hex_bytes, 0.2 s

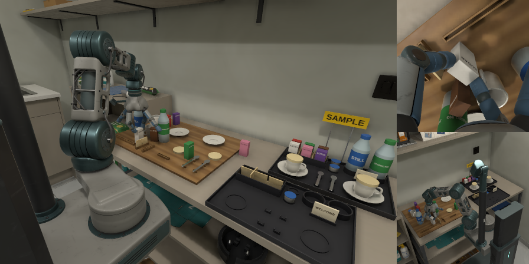R -280 370 914, 0 100 0, 44 0 90, 35, tips 0 -26 158, 124 0 138, 0 28 159, -124 0 138. Base. Camera 1319, 1 39 92, 100 -3 0

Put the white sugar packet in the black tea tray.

800800800800800800E1B8008267F97CB8008388007BB7ED83B80082E800800800
